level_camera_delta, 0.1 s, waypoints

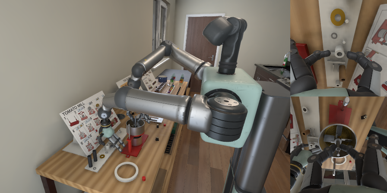R -56 487 869, 2 100 0, 99 -2 -11, 7, tips 0 -14 144, 23 84 143, 0 10 146, -23 84 143. L -229 649 816, 0 100 1, -94 0 33, 38, tips 0 29 129, 23 -102 129, 0 -27 131, -23 -103 129. Base. Camera 676, 0 36 93, 100 -1 0

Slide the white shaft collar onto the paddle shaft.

R501503500499499500493t500508497i500505496m500485493r500505496 L501507499499500500501t500500500i500499500m500500500r500500500 B500500500
